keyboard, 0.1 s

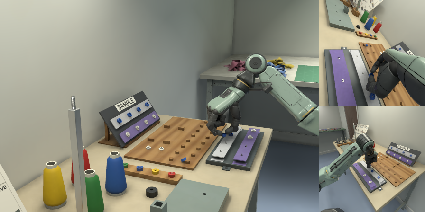R 212 425 1086, 0 100 1, -96 0 -28, 4, tips 22 38 129, 24 69 131, 8 53 80, -13 50 72. Camera 1272, 0 28 96, 100 1 0

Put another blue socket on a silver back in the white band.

> d1 f3 s6 x4
